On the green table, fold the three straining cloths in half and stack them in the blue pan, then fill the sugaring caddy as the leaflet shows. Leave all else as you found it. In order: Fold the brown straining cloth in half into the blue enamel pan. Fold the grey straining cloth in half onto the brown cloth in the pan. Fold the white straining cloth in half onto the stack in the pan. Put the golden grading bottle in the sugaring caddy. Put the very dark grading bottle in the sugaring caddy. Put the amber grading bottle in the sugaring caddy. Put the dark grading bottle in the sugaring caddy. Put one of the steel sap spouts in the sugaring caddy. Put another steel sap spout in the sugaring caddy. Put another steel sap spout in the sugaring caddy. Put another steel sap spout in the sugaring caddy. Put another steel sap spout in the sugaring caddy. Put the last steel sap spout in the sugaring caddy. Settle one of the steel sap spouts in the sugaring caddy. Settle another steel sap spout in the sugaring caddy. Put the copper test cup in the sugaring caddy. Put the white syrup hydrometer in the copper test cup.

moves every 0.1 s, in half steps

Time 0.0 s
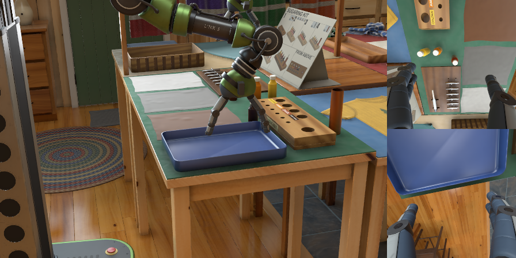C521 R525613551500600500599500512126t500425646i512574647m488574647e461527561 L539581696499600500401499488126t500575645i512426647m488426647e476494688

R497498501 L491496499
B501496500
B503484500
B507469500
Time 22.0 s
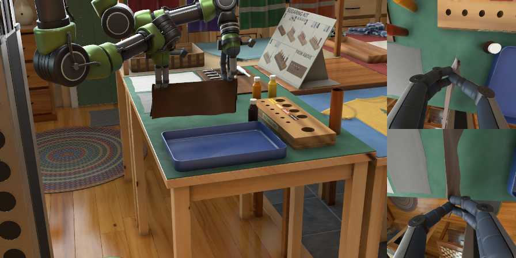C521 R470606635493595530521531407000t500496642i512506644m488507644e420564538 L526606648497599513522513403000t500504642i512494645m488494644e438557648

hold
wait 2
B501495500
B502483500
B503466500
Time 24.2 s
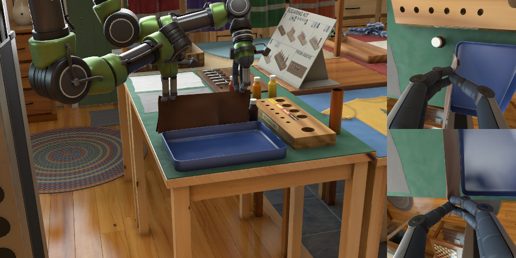C521 R477606603493595530521531407000t500496642i512506644m488507644e427564506 L533606615497599513522513403000t500504642i512494645m488494644e446557616

hold
hold
hold
hold
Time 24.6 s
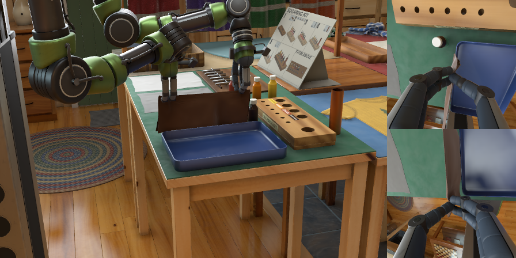C521 R477606603493595530521531407000t500496642i512506644m488507644e427564506 L533606615497599513522513403000t500504642i512494645m488494644e445557616

hold
hold
hold
hold
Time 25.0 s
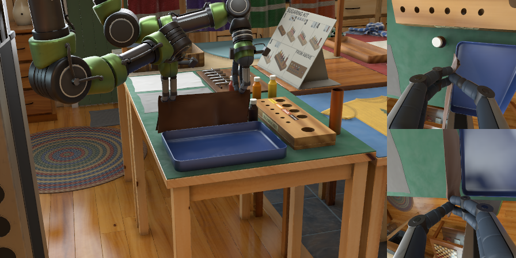C521 R477606603493595530521531407000t500496642i512506644m488507644e427564506 L533606615497599513522513403000t500504642i512494645m488494644e445557616

hold
hold
R503500495 L503500495
R510502490 L510500490502500501500
R518504481 L519504484503500499500
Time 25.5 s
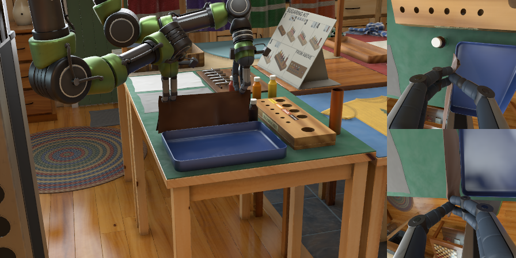C521 R478606602493595530521531407000t500496642i512506644m488507644e427564506 L534606615497599513522513403000t500504642i512494645m488494644e446557616

R524506475 L525506478504500501500
R526508469 L525508474504498501500
R524512468 L525510471504498501500
R520514468 L520512470504498501500
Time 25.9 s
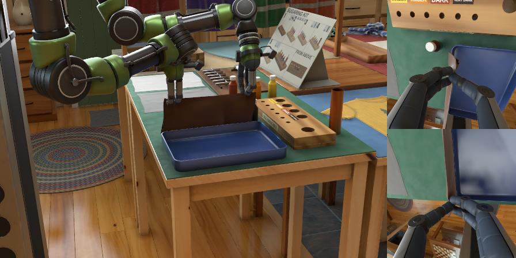C521 R482608599493595530521531407000t500496642i512506644m488507644e427564506 L538608612496599515522516404000t500504642i512494645m488494644e450556615

R517516468 L517514468504500501500
R513516467 L514514469504500501500
R510520468498500499500 L510518468504500501500
R508522467 L510522468
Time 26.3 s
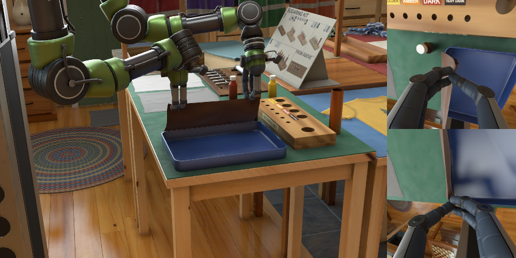C521 R484610594493595530521531407000t500496642i512506644m488507644e426564505 L540610607495598517522518404000t500504642i512494645m488494644e452554613

R507524468 L508524467503500499500
R507526468498500499500 L508526467503500499500
R507528468 L507526468504500501500
R506528470 L507526468504500501500
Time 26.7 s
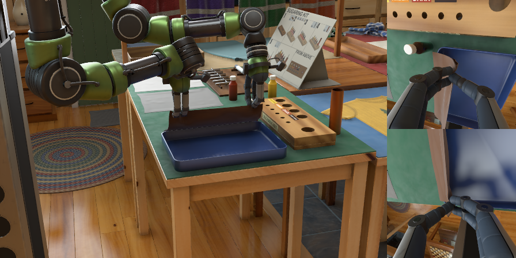C521 R486614589493595529522530407000t500496642i512506644m488507644e425564504 L542614602495598519522520405000t500504642i512494645m488494644e454553611

R506528470497500501500 L507528468504500501500
R503528471 L506528470504500501500
R503528471 L506528470506500499500
R503530471498500499500 L505528472506500499500
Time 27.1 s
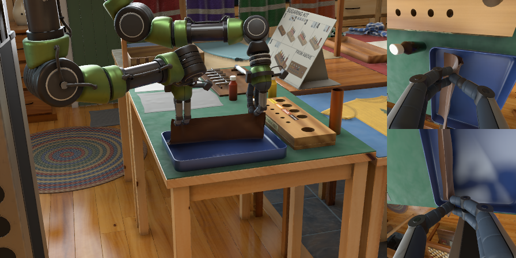C521 R487619584493596528521529407000t500496642i512506644m488507644e424564503 L543619597494597522522522405000t500504642i512494645m488494644e456552609

R505530472 L505528472504500501500
R505530472498500499500 L505528472504500501500
R505528472 L506528470504500501500
R505528472497500498500 L505528472
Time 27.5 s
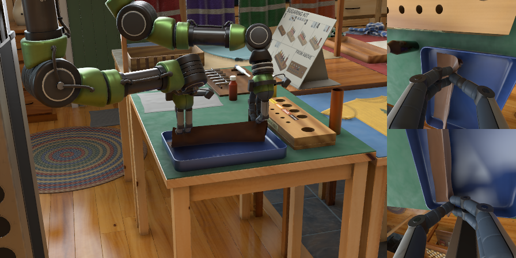C521 R488624580493596528522528407000t500496642i512506644m488507644e423564502 L544623593494597524522525406000t500504642i512494645m488494644e458551607

R505528472 L506528470
R505530472 L505528472
R503530471497500501500 L505528472
R506528470497500501500 L506528470
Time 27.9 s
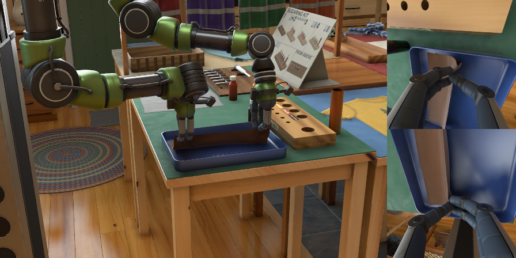C521 R489628576494596526522527406000t500496642i512506644m488507644e422564502 L545628589494597525522526406000t500504642i512494645m488494644e461549604

R504528469 L504528469
R506526470 L506524470
R504524469498500499500 L506522470
R503522471 L506520470
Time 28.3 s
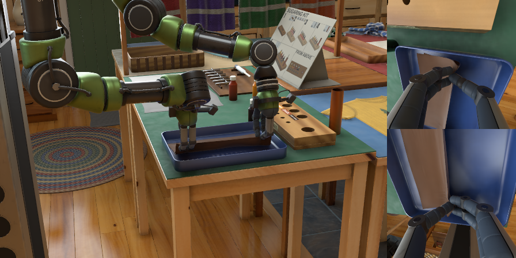C521 R490632571494596526522526406000t500496642i512506644m488507644e422564502 L546632584494597525522526406000t500504642i512494645m488494644e465546602

R503518471 L505518472
R503514478 L503514478
R503510482 L503510482
hold
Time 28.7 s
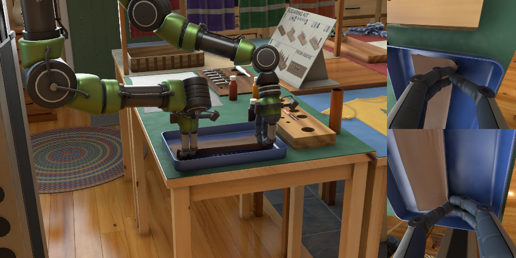C521 R491635567494597525522526406000t500496642i512506644m488507644e422564502 L547635580494597525522526406000t500504642i512494645m488494644e468543600

R499502494
hold
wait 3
R499500497 L499498497i500517492
R499500494t500512493i500490495m500490495 L499498494t500488494i500511495m500510495
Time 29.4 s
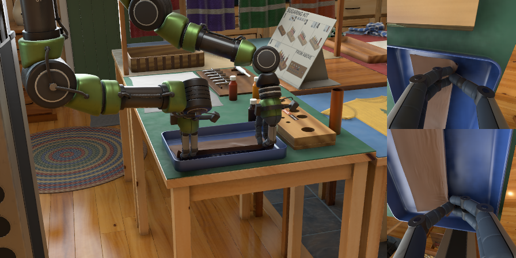C521 R491635566494597525522526406000t500496642i512506644m488507644e422564502 L547635579494597525522526406000t500504642i512494645m488494644e469543599

R500498493t500498500i500502500m500501500 L500496493t500502501i500499500m500499500
R498496492t500489503i500508502m500507502 L501496491t500510503i500492502m500493502
R500494493t500485504i500513503m500512503 L500494493t500516504i500487502m500488502
R499490494t500488503i500510502m500509502 L499490494t500512503i500492502m500491502
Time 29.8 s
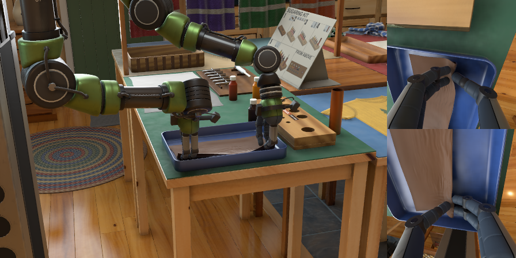C521 R491635565494597525522526406008t500487644i512512646m488513646e421564502 L548635578494597525522526406007t500512644i512488646m488488646e470542599

R499474497498500499500t500491501i500509501m500508501 L497474498498500499500t500510501i500492501m500491501
R499456502494500498500t500496500i500504500m500504500 L496456502496500499500t500504500i500496500m500496500
R494442515489500498500t500494500i500506500m500506500 L491440516489500498500t500506500i500493500m500493500
R487436533485500497500t500497500i500504500m500504500 L484436533487500498500t500503500i500496500m500497500
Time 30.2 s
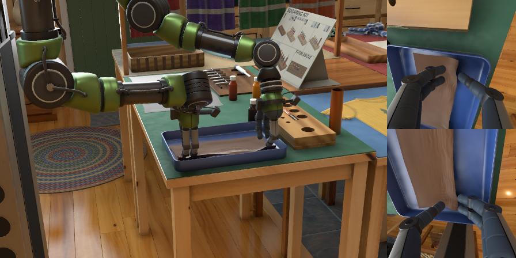C521 R491630565495597523522524405025t500478645i512520647m488520647e420564501 L548630578495597523522524405024t500522646i512480647m488480647e466545600

R477442562482500495500t500493500i500507500m500507500 L474442562483500496500t500507500i500492500m500492500
R466452588479500495500t500497500i500504500m500504500 L466454588483500496500t500503500i500497500m500497500
R461470602482500495500t500494500i500506500m500506500 L461470602483500496500t500506500i500494500m500493500
R459484605482500495500 L459484605485500497500t500503500i500497500m500497500
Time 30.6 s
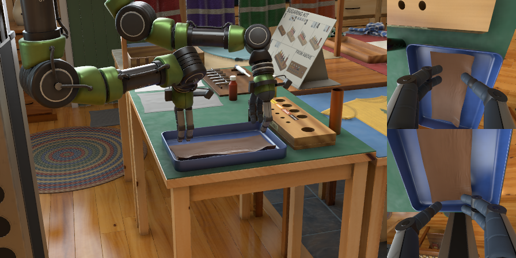C521 R488623576497599513522513403037t500473646i512526647m488526647e423564502 L544622589497599514523515404036t500527646i512474647m488474647e456552607

R460494604483500496500t500495500i500505500m500505500 L458494603487500498500t500505500i500495500m500495500
R460500601483500496500 L459500598488500496500
R460504594485500497500t500497500i500503500m500503500 L461504592488500496500t500504500i500496500m500496500
R463506586488500496500t500497500i500503500m500503500 L464508584489500498500i500497500
